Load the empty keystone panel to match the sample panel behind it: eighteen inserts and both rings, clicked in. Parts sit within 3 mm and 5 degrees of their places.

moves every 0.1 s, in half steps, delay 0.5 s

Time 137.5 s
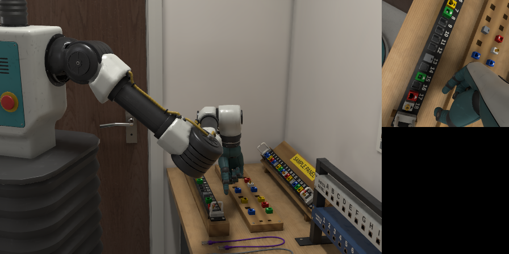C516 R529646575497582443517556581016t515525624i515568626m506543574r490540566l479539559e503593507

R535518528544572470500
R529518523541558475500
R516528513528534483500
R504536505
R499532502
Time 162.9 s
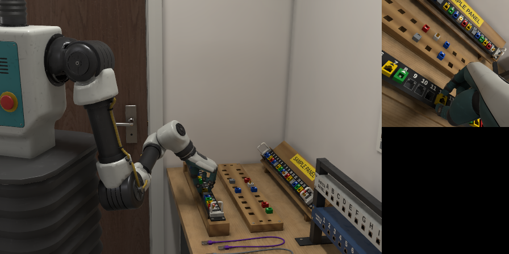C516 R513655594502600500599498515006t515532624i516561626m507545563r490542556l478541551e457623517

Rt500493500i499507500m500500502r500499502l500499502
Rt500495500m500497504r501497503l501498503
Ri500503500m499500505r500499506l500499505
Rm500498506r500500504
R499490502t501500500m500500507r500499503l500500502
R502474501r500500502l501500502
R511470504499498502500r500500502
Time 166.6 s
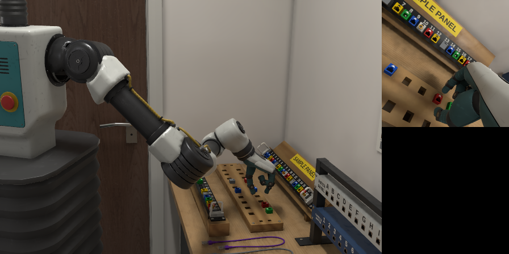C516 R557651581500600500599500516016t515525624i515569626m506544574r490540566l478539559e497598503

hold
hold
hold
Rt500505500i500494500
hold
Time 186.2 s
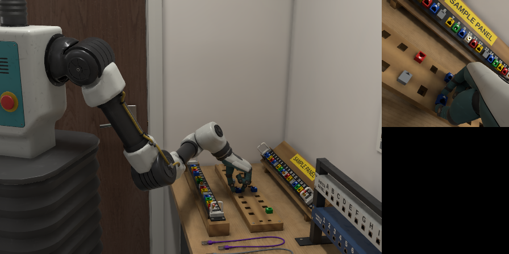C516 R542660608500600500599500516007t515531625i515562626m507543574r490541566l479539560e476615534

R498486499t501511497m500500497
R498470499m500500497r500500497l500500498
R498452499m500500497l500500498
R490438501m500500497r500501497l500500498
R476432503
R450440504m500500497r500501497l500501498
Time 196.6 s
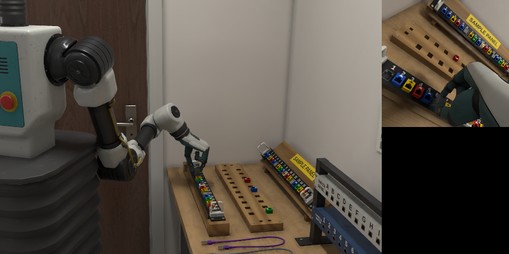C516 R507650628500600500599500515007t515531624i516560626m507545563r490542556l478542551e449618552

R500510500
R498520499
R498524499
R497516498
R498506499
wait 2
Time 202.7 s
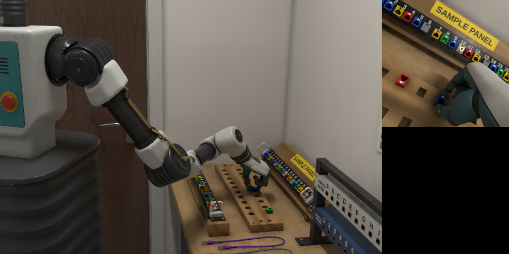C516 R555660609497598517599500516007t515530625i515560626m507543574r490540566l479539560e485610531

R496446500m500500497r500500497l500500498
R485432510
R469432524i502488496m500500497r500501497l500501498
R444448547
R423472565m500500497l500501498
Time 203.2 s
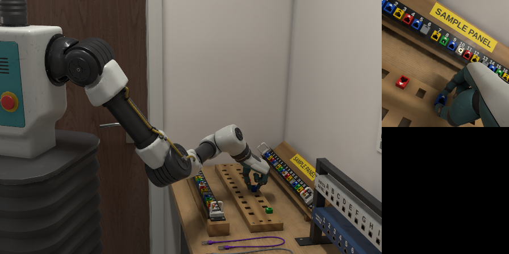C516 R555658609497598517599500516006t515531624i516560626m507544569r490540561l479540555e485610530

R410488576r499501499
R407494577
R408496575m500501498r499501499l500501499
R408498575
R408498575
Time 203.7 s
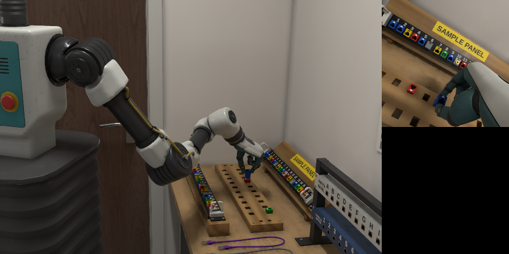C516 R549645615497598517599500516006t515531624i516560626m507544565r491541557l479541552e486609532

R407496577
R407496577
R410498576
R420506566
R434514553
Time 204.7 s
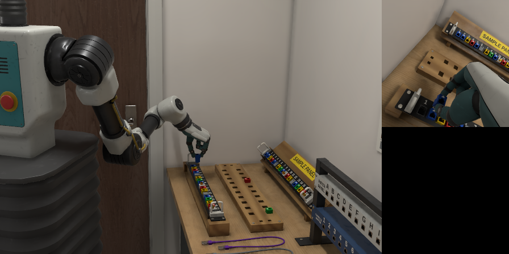C516 R507646651497599517599500516007t515531624i516560626m507545562r490542556l478542551e451611565

hold
R498498499
R500502500499500502500
R501506498
R499510497
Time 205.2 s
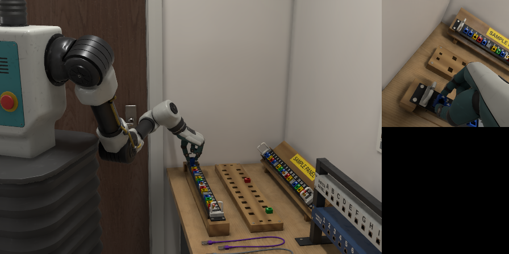C516 R503650654497598517599500516007t515531624i516560626m507545562r490542556l478542551e448610568

R499516497
R498522499
R498516499
R498506499
hold
hold
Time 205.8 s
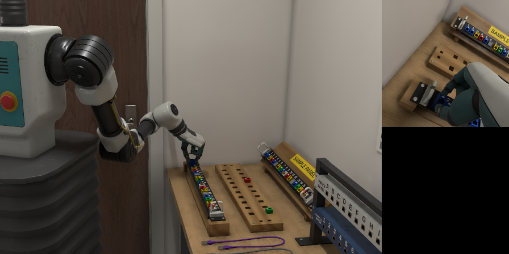C516 R504652654496599517599501516007t515531624i516560626m507545562r490542556l478542551e448610568

hold
Rt501506498i501494498r500501500
Rt499500500i500499500r500500499
Rt500498500i500502500r500499500
Rt500496500i499504500r500499500
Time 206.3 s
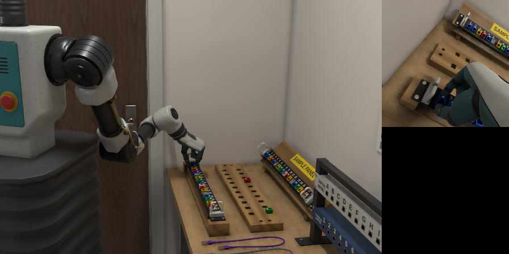C516 R504655654496599517599501516007t515530624i516560626m507545562r490542556l478542551e448610568

Rt500494500i499508500m500500502r500499502l500499501
Rm500499507r500501504l501497503
R497496498t500499500m500499505r500499505l500499504
Ri500501500m499499507l500499503
R498488499m499500505r500499506l500501504
R500472500m500500505l501499505
R508468502501500498500m500500502r500501503
R522478505m500500502r500500502
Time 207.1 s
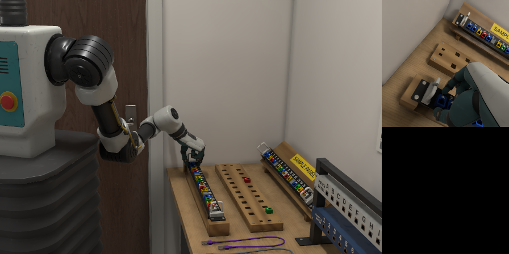C516 R504655654496599517599501516017t515524625i515568626m507544567r490541559l478540553e448610568

R525496505r500500501
R515506502
R502518497
R492526493
R490528492
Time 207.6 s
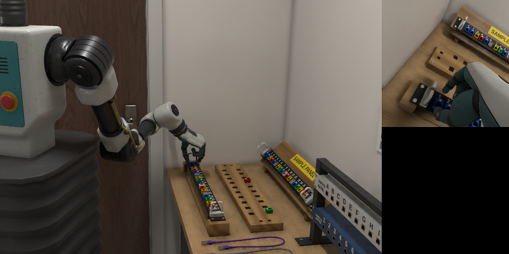C516 R505652654497599517599500516016t515525624i515569626m506543573r490540565l479539559e448610568

hold
Rt498496501
hold
Rt497493502
R496518495t496487501i500505499
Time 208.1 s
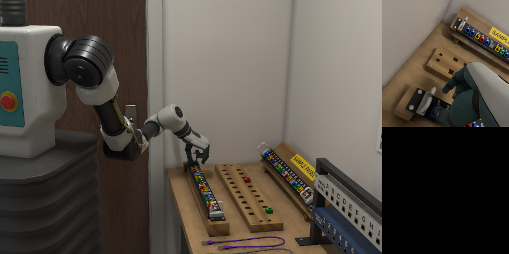C516 R508654655497598518599500516014t516527624i515569626m506543574r490540566l479539559e451609569

R497506498t496476501i500512500
R497494501t496473500
R496480503t495472500i500507500
R493468501t496473499
R489446499t497476499
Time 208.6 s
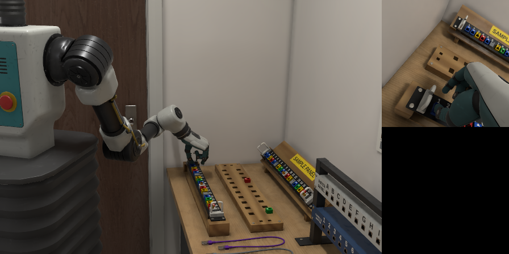C516 R507654654497598518599500516012t517529624i515569626m506543574r490540566l479539559e451609568

R495422497t501503501
R496414495t502513501
R495418488
R484430463t501508500
R470444438t501503500
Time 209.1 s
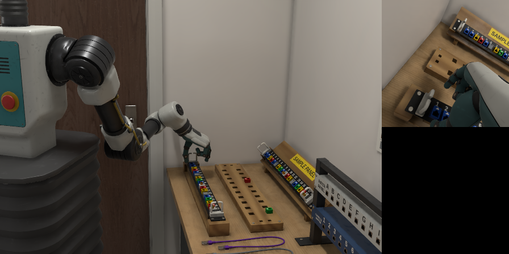C516 R508651655497599517599501516046t513501623i515581625m506543574r490540566l479539559e451608569

R460466416
R456484409
R457496412
R464498425
R476498452
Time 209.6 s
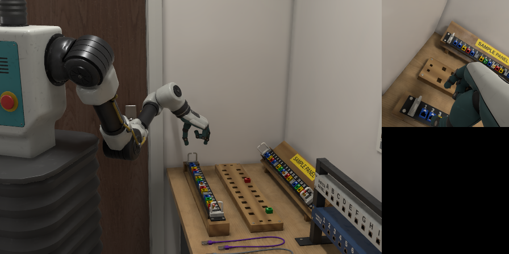C516 R506633651497598517599500516036t514511624i515581625m506543574r490540566l479539559e450608570

R489498478
hold
hold
hold
hold
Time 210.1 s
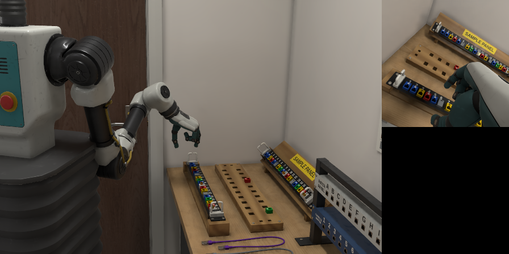C516 R497630631497598517599500516035t515512624i515581625m506543574r490540566l479539559e442617556

R511496472498500499500t500505500i500494500
R525496438497500498500t500511500i500488500
R539498409494500499500t500511500i500489500
R545498399494500499500t500509500i500494500
R548496394491500500500t500503500i500497500
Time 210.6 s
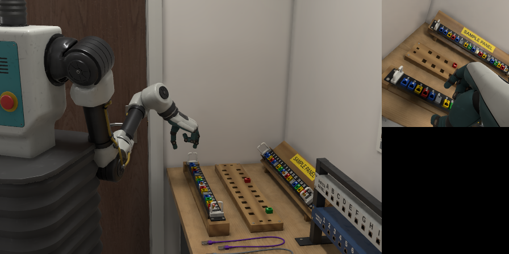C516 R497630630497599517599500516035t515512624i515581625m506543574r490540566l479539559e441618554

R545496394491500500500t500498500
R545496394492500498500t500503499i500494499m500500499r500500499l500500499
R546498397492500498500t500499500i500499500m500501500r500500499l501500500
R542496407492500498500t500505499i500496499l501500500
R535496421494500499500t500501500i500502500m500500501r500500501l500500501
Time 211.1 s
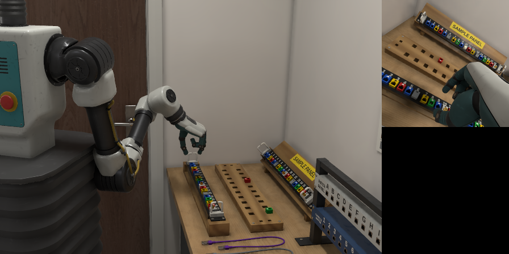C516 R504630613498599514599500516017t515524624i515570626m506543574r490540566l479539559e449621542

R529504431494500499500
R521538445491500500500t500499501
R517572461491500500500
R509592480494500499500
R502588492494500499500
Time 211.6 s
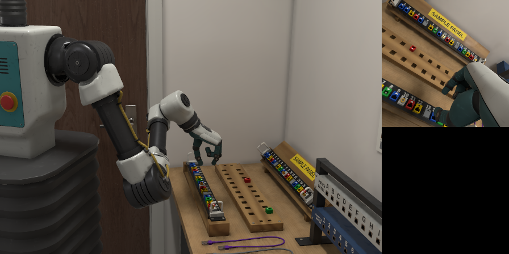C516 R515630589499600507599500516014t515526624i515566625m506544574r490540565l479539559e473617512

R497566501
R496540503
R499524502
R498518499
R496524500
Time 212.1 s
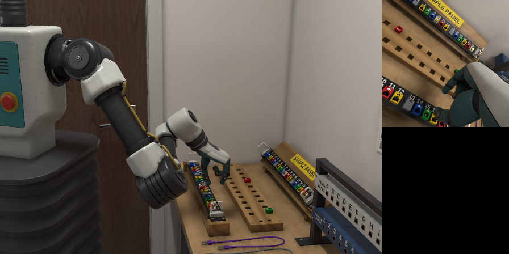C516 R520644578500600502599500516015t515525625i515568625m506543574r490540566l478539560e483606494

R491530500
R492532498
Rt502497501
hold
Rt503493502
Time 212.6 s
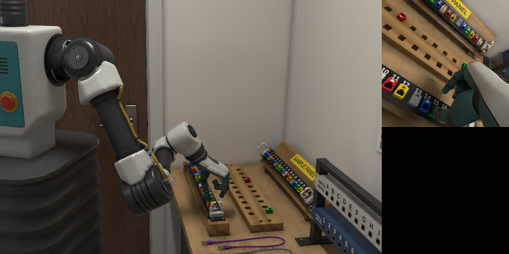C516 R520652578500600501599500516015t515526625i515568625m506543574r490540566l478539560e475612496

Rt504493502
R500522496t505478501i500513500
R502508497t505475501
R504496497t505472501
R498482499t505472501
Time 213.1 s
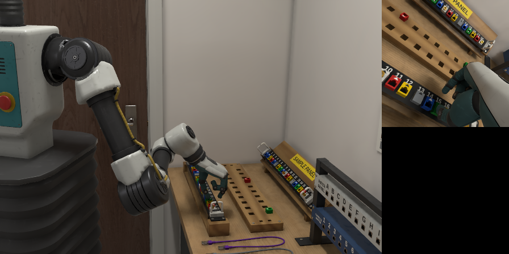C516 R519653578500600501599500516011t513529623i515568625m506543574r490540566l478539560e473613496

R493460501t504474500
R493432501t499496500
R495416502t497510501
R495412502t497513501
R479416500t498509500
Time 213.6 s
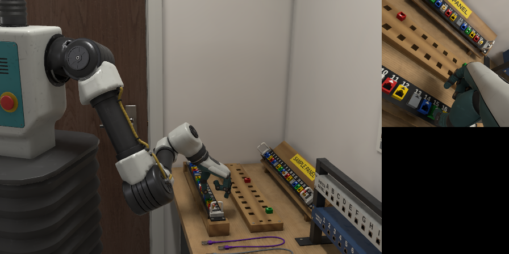C516 R521653578499600500599501516031t517516624i515580625m506543574r490540566l478539560e475612496

R453422494
R427440491
R415468489
R412490490
R412500490
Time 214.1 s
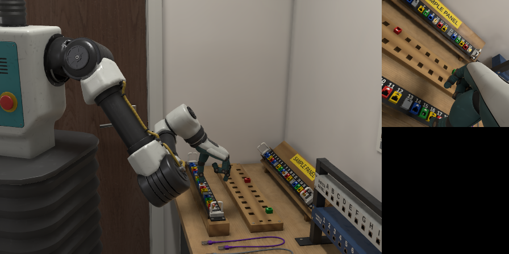C516 R520637577500600501599500516038t516509625i515581625m506543574r490540566l478539560e485605494

R415500489
R439500491
R471498498498500499500
hold
R501500503
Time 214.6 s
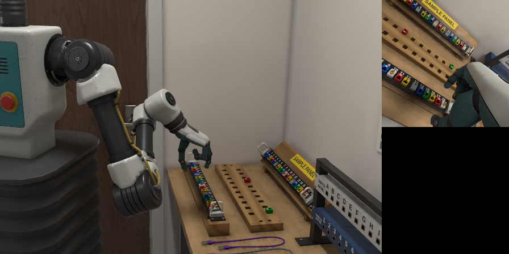C516 R503627575500600501599500516035t515512624i515581625m506543574r490540566l478539560e468616501

hold
hold
hold
hold
hold
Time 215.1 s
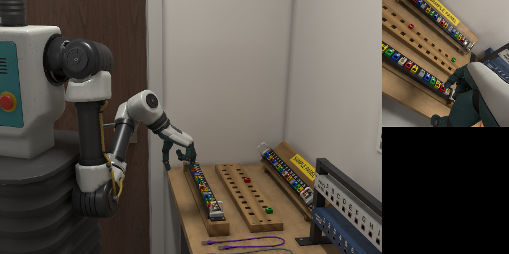C516 R493627573500600500599500516035t515512624i515581625m506543574r490540566l478539560e443623508

hold
hold
hold
hold
hold
hold
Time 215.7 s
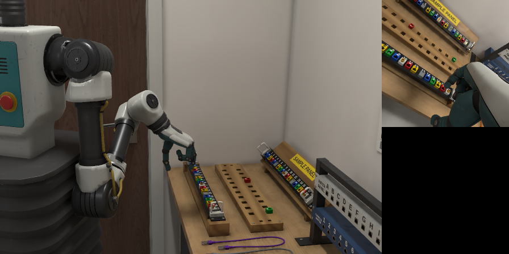C516 R493627573500600500599500516035t515512624i515581625m506543574r490540566l478539560e442623509

hold
hold
hold
hold
hold
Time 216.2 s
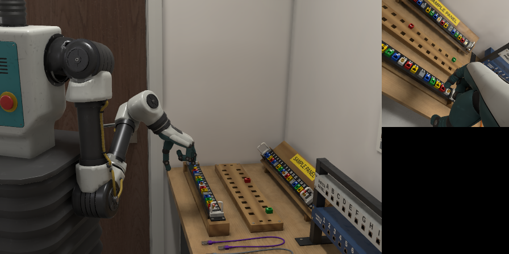C516 R493628573500600500599500516035t515512624i515581625m506543574r490540566l478539560e442623508

hold
hold
hold
hold
hold
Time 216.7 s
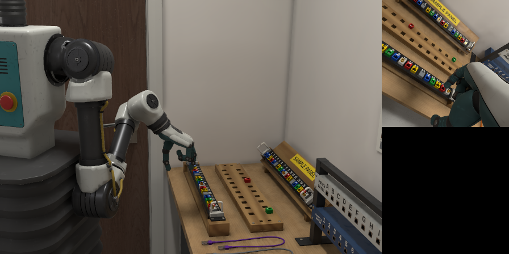C516 R493628573500600500599500516035t515512624i515581625m506543574r490540566l478539560e442623508

done
